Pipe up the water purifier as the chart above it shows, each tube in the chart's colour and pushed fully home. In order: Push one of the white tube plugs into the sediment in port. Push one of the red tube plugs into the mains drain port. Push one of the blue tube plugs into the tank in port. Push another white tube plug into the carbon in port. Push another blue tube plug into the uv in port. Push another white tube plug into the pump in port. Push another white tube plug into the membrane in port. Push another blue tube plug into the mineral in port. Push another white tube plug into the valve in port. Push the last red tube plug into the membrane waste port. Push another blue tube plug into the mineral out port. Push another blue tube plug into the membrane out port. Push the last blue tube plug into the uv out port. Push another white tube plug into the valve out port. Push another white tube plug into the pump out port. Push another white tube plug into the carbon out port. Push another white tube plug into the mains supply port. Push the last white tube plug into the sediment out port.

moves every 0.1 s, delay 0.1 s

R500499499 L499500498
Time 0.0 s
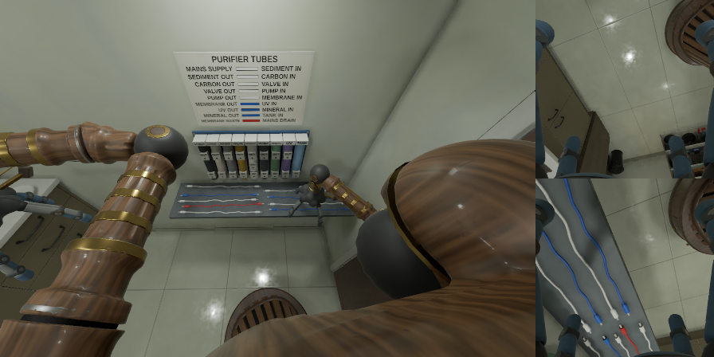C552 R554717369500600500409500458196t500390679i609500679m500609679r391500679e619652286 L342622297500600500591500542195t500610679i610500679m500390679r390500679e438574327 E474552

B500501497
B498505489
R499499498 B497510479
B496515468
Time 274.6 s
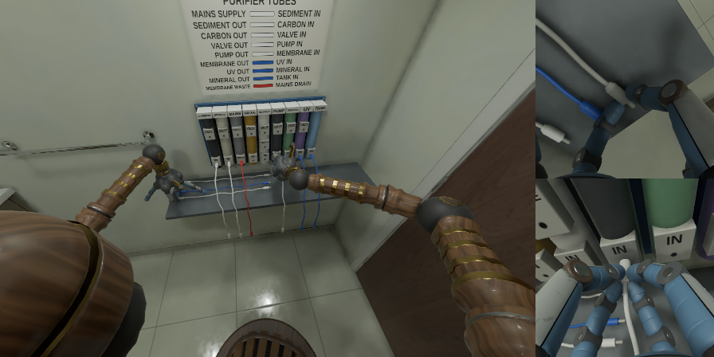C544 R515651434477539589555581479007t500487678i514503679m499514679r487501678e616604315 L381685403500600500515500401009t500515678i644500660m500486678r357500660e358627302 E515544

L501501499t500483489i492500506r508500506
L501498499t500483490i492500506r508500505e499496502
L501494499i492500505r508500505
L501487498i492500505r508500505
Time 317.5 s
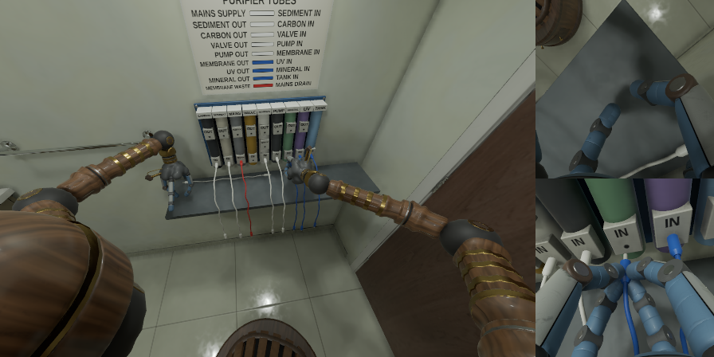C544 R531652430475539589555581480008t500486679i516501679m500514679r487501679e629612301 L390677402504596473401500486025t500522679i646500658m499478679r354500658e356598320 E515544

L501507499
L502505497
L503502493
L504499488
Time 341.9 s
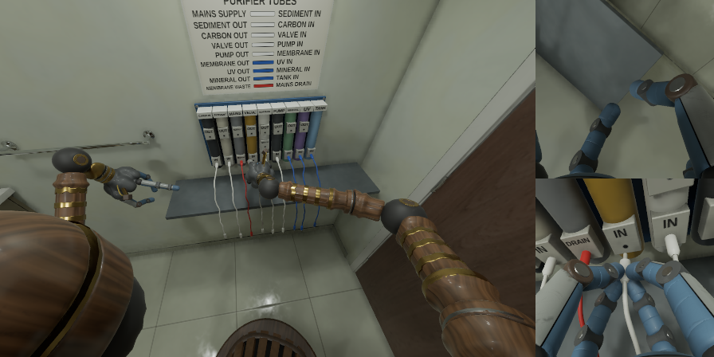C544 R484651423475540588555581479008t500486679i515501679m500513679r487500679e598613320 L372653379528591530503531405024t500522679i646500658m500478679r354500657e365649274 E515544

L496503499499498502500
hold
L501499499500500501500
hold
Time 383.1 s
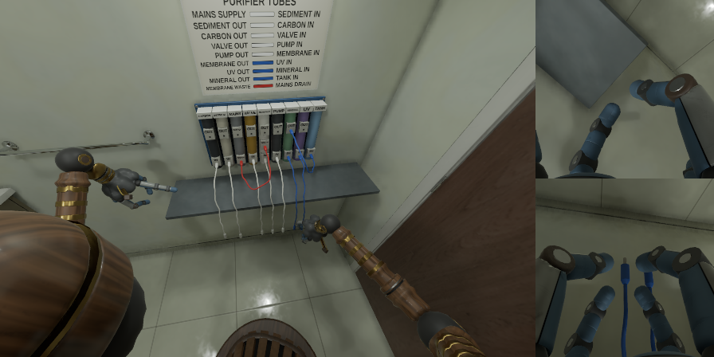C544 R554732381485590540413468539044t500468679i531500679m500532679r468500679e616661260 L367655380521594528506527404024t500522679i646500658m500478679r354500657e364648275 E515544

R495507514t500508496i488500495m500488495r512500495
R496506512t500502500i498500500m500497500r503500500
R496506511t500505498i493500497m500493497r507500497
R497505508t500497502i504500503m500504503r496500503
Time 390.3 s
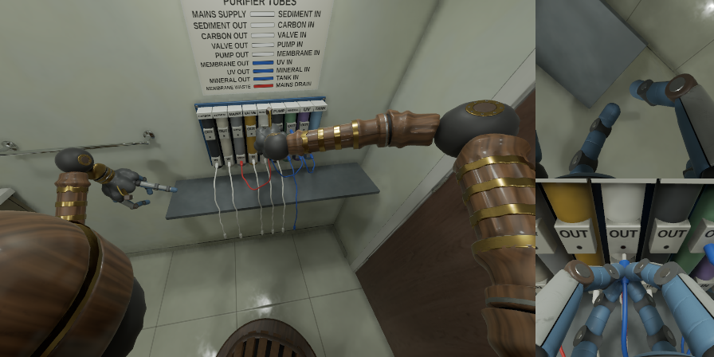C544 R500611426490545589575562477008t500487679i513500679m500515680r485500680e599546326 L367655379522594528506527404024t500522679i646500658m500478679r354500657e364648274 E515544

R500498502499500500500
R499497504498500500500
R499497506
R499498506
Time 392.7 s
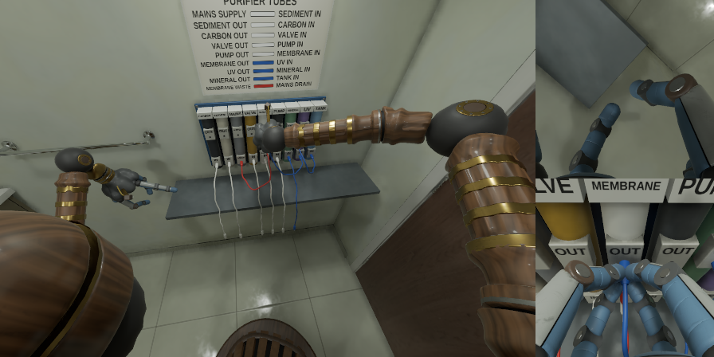C544 R499611432490547588575561476008t500488678i513501679m499515680r485500680e596547327 L367655379521594528506527404024t500522679i646500658m500478679r354500657e364648274 E515544

hold
R501498498t500510494i484500491m500483491r517500491
Rt500501500i499500500m500499500r501500500
Rt500499500i501500500m500501500r499500500
Rt500499499i501500499m500501499r499500499
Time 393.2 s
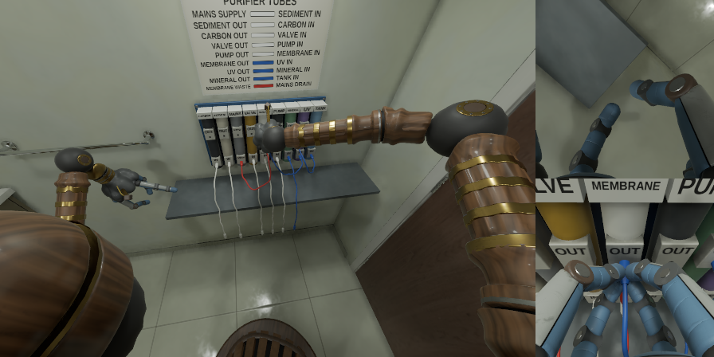C544 R499610432490547588575561476010t500487679i514501680m499516681r484500680e596547327 L367655379522594528506527404024t500522679i646500658m500478679r354500657e365648274 E515544

Rt500498499i502500499m500501499r499500499
Rt500498499i503500499m500502499r498500499
Rt500492500i509500500m500507499r493500499
Rt500487501i513499500m501511499r489500499
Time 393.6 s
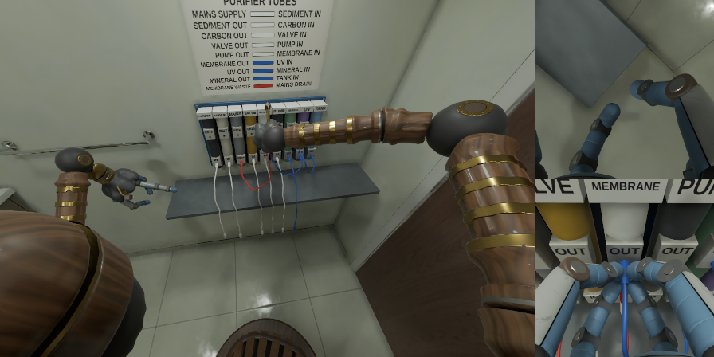C544 R499610432490547588575561476015t500484678i516501679m499519680r481500680e596547327 L367655379522594528506527404024t500522679i646500658m500478679r354500657e365648274 E515544

Rt500488501i512499500m501510500r490500500
hold
Rm500503500r497500500
hold
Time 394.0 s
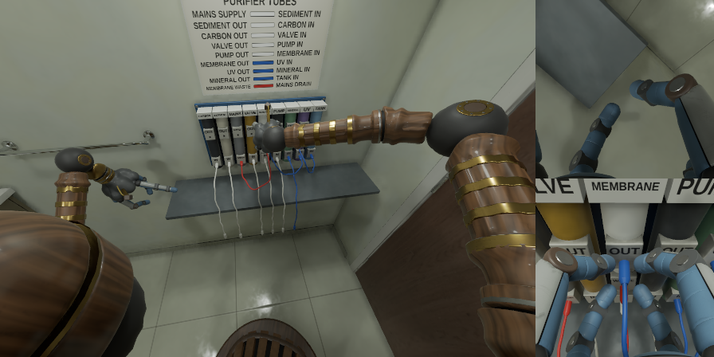C544 R499610432490547588575561476039t500471679i529500679m500529679r471500679e596547327 L367655379522594528506527404024t500522679i646500658m500478679r354500657e365648274 E515544

hold
R500499499
hold
R501499499
R502498498
R502496497
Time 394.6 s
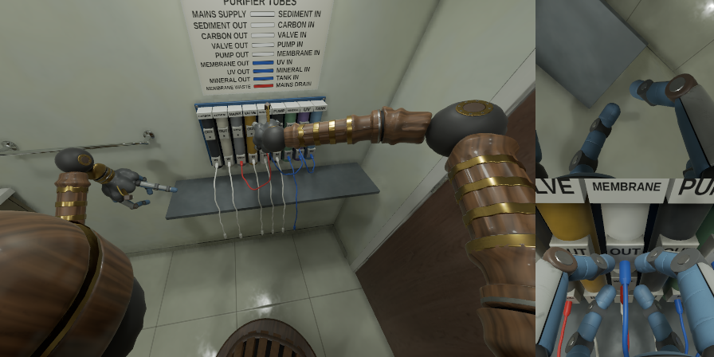C544 R499610433490547588575561476040t500471679i530500679m500530679r470500679e596547327 L367655379522594528506527404024t500522679i646500658m500478679r354500657e365648274 E515544

R501492495
R501488492
R502482487
R503473482
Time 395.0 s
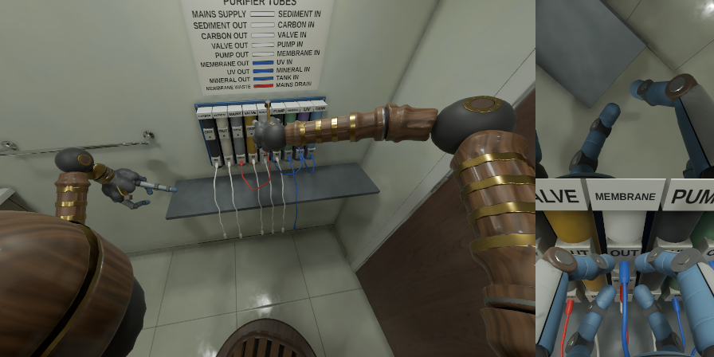C544 R499607430490547588575561476040t500471679i530500679m500530679r470500679e597545326 L367655379522594528506527404024t500522679i646500658m500478679r354500657e365648274 E515544

R504468474499502502500t500498500i502500500m500502500r498500500
R508471465498506505500e514489491
R512480457496510510500e516506495
R517493451494515514500e516512497
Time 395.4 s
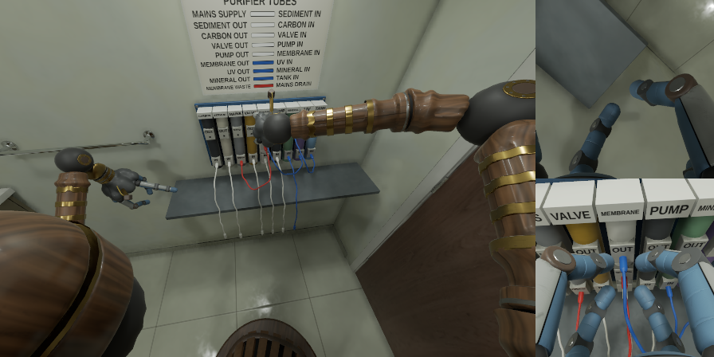C544 R501594418492548588570565470043t500469679i531500679m500531679r469500679e602537322 L367655379522594528506527404024t500522679i646500658m500478679r354500657e365648274 E515544

R520505446493520518500
R521513443492523521500
R522520444491524522500
R523525447491525521500e508520501
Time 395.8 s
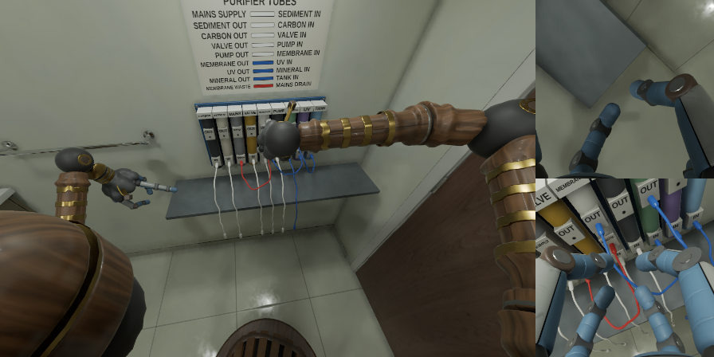C544 R510598393502556583536577447044t500469679i532500679m500532679r468500679e610544320 L367655379522594528506527404024t500522679i646500658m500478679r354500657e364648274 E515544

R523532455491525521500e507524501
R521540465491525522500e509541502
R520549476490525522500e513552500
R520557486490525522500 Le498497500
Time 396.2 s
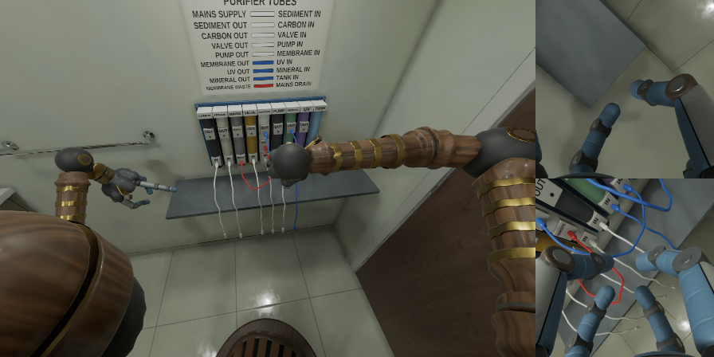C544 R519613376510569572487573433044t500469679i532500679m500532679r468500679e616557320 L367655379522594528506527404024t500522679i646500658m500478679r354500657e364648275 E515544

R520561490491524522500
R520562491491524522500
R519563492491524522500
R519562492491524522500
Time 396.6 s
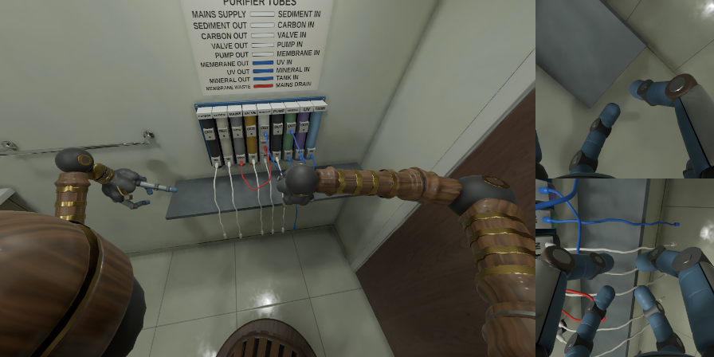C544 R528641371508581558440550438044t500469679i532500679m500532679r468500679e624584315 L367655379522594528506527404024t500522679i646500658m500478679r354500657e364647274 E515544

R520561492492523522500
R520561493492523521500
R519561494492522521500
R518562497493521520500
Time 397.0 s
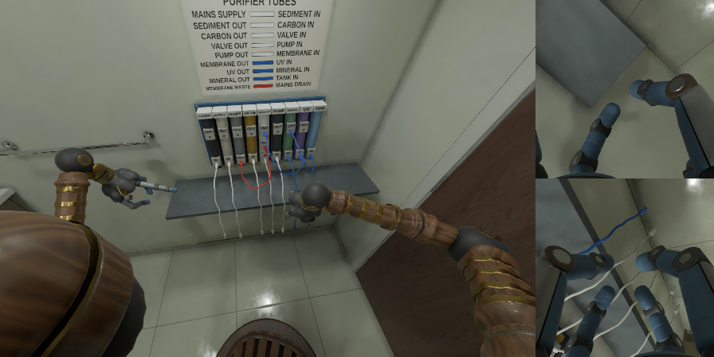C544 R536670368498589545409517462044t500469679i532500679m500532679r468500679e632614298 L367655379522594528506527404024t500522679i646500658m500478679r354500657e364647274 E515544

R517561503494520518500e503548455
R516562508494518517500
R515562511494516515500
R514562513495515514500
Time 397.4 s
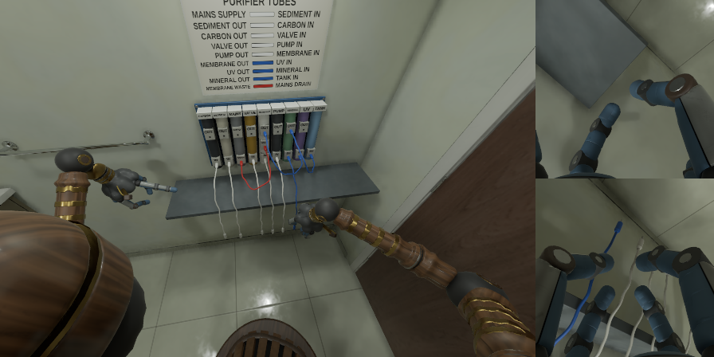C544 R542698370485591538401488491044t500469679i532500679m500532679r468500679e633637277 L367655379522594528506527404024t500522679i646500658m500478679r354500657e364647274 E515544

R514558514496514513500
R513551512497512511500
R510539509498509509500
R507526506498506506500e486516491
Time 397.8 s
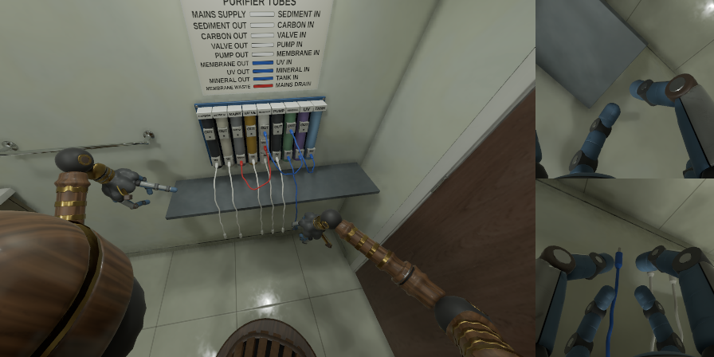C544 R547723376475590536406469512044t500469679i532500679m500532679r468500679e626651266 L367655379522594528506527404024t500522679i646500658m500478679r354500657e364647274 E515544

R504514503499504503500
hold
R502499500
hold
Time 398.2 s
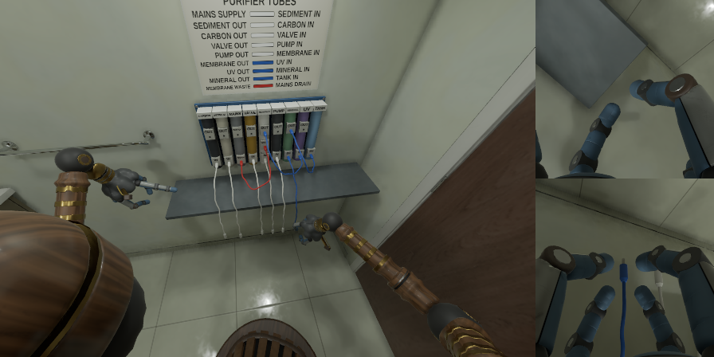C544 R548728377473589536408465517044t500469679i532500679m500532679r468500679e622655263 L367655379522594528506527404024t500522679i646500658m500478679r354500657e364647274 E515544

hold
R498502503
R495505507
R492508512
R491510515501499499500t500503500i497500500m500497500r503500500
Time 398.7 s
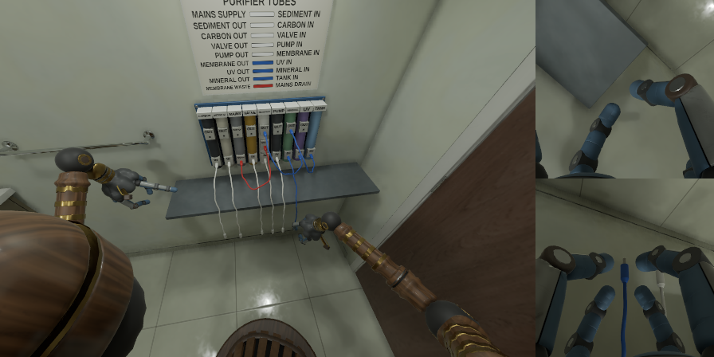C544 R547730379473589536408466517044t500469679i532500679m500532679r468500679e621655265 L367655380521594528506527404024t500522679i646500658m500478679r354500657e364647274 E515544

R490510515t500503499i496500499m500496499r504500499
R491508514t500509496i487500494m500487494r513500494
R492507511t500501499i499500499m500498499r502500499
R493506510t500506497i491500496m500491496r509500496
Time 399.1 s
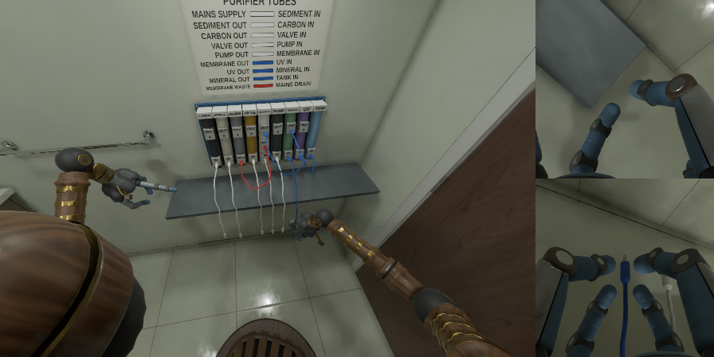C544 R543735386474590536407466516034t500473677i526500677m500526677r474500677e616655273 L367655379521594528506527404024t500522679i646500658m500478679r354500657e364647274 E515544

R495504508t500497502i505500503m500504503r496500503
R497503505t500501500i499500500m500498500r502500500
R499501502500500500500t500497502i505500503m500504503r495500503
R500499500499500499500t500502502i500500502m500499502r501500502
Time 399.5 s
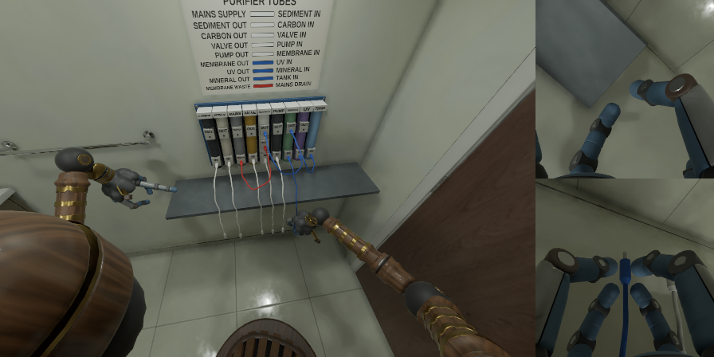C544 R541737390474589536407466516030t500474677i524500677m500524677r476500677e613654277 L367655379521594528506527404024t500522679i646500658m500478679r354500657e364647274 E515544

Ri499500502
R500499499499500499500t500504501i497500501m500496501r504500501
R501499499497500498500t500505500i495500500m500495500r505500500
R500499500496500497500t500506500i495500500m500494500r506500500
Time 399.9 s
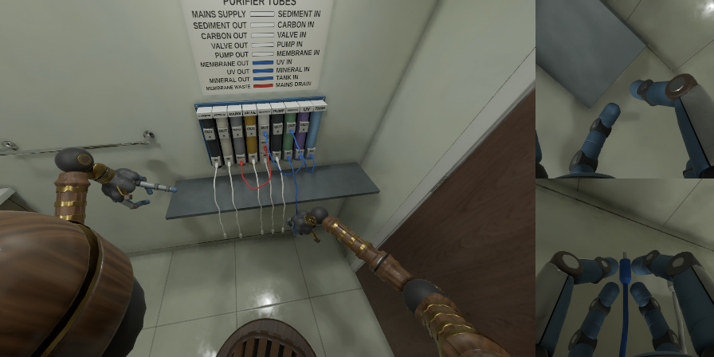C544 R541737390475590535407468517027t500477679i524500679m500523679r477500679e612654278 L367655379522594528506527404024t500522679i646500658m500478679r354500657e364647274 E515544

R500499500495500497500t500506500i495500500m500494500r506500500
R499499500495500497500t500506500i495500500m500494500r506500500
R500498500495500497500t500506499i494500499m500494499r506500499
R500498499496500497500t500501499i494500499m500498499r506500499
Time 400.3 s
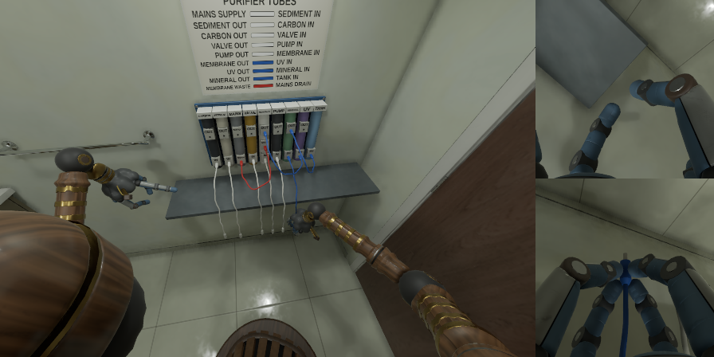C544 R541737390479594528405473519014t500484680i519500679m500517680r484500680e610651284 L367655379521594528506527404024t500522679i646500658m500478679r354500657e364647274 E515544

R500499499t500505497i494500496m500491495r507500496
Rt500513493i483500490m500480489r517500490
Rt500520488i474500482m500471481r527500481
R501499499499500500500t500521487i471500481m500470479r528500480
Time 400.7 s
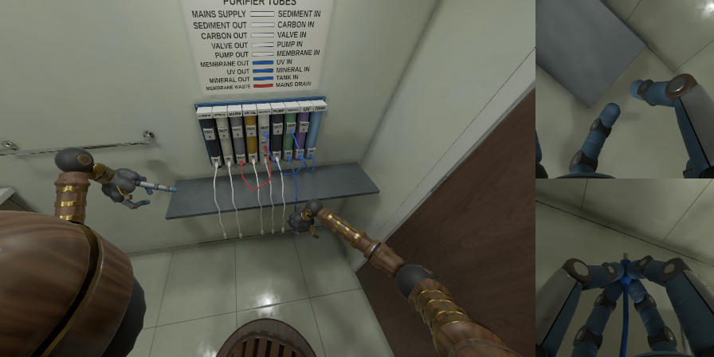C544 R541737390482595525405477520010t500485679i517500679m500515679r486500679e609649287 L367655379522594528506527404024t500522679i646500658m500478679r354500657e364647274 E515544

Ri472500481
Rm500470480r527500481
hold
hold
R501493496502497498500
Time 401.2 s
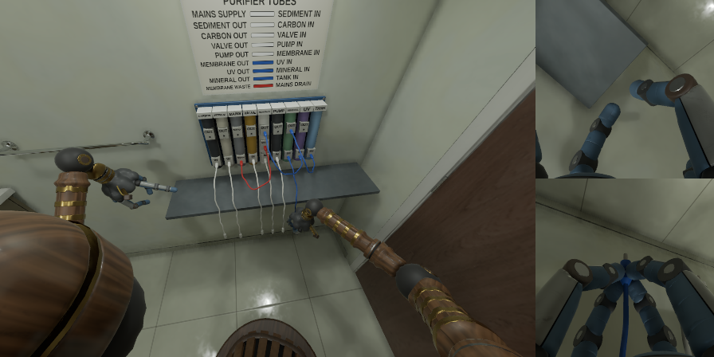C544 R541737390482595524405477520009t500486679i516500678m500515679r487500678e609649287 L367655379522594528506527404024t500522679i646500658m500478679r354500657e364647274 E515544

R502486492503494496500
R503477487504491493500
R504468483506487490500e520486500
R506458477507483487500e526479501
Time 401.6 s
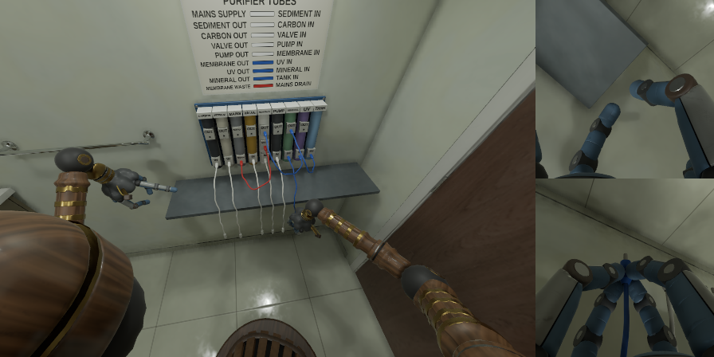C544 R541729386487595527402484508009t500486679i516500678m500515679r487500678e616646285 L367655379522594528506527404024t500522679i646500658m500478679r354500657e364647274 E515544

R507450473509479484500e529474502
R507445473510477482500e529468506
R507443476510476481500e527462511
R506441482510476481500e524456516
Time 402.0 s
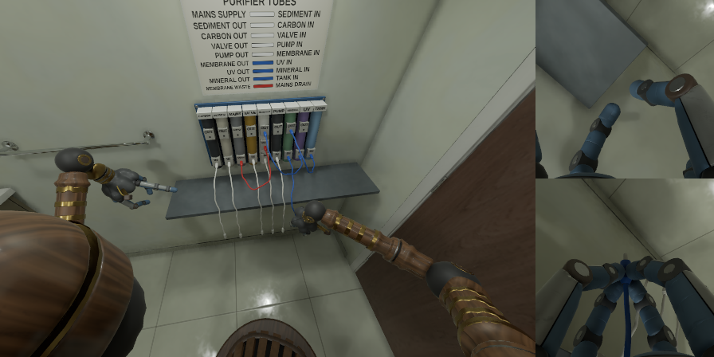C544 R544710377498593538402507480009t500486679i516500678m500515679r487500678e626637285 L367655379522594528506527404024t500522679i646500658m500478679r354500657e364647274 E515544

R506440488510476481500
R506439496510476481500
R505437502510475481500
R504436505511475480500
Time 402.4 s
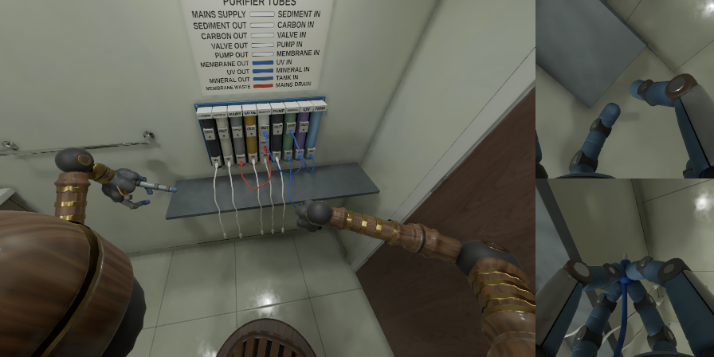C544 R547683372508584554422539450009t500486679i516500678m500515679r487500678e637616292 L367655379522594528506527404024t500522679i646500658m500478679r354500657e364647274 E515544

R504437508511475481500
R505439511511476481500
R505440515511476481500
R504443521511475482500
